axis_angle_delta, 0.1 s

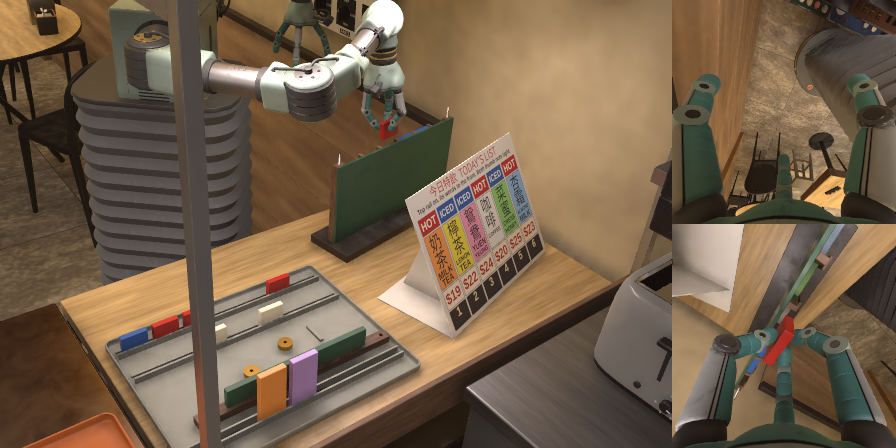R 543 -90 270, 12 0 -99, -76 64 -10, 13, tips 0 -17 146, 11 8 145, -12 7 145. L 299 262 288, 0 0 -100, 0 -100 0, 142, tips 0 82 147, 71 -41 147, -71 -41 147. Base. Camera 525 -1626 974, -5 84 -54, 100 9 5

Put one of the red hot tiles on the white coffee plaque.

right gripper: 0.0; thumb: 0.0 0.5 -0.2; index: -0.2 -0.2 -0.2; middle: 0.1 -0.3 -0.1
left position: 0.0 0.0 0.0; rotation: 0.76 -0.65 0.08 0.1
base: 0.0 0.0 0.0
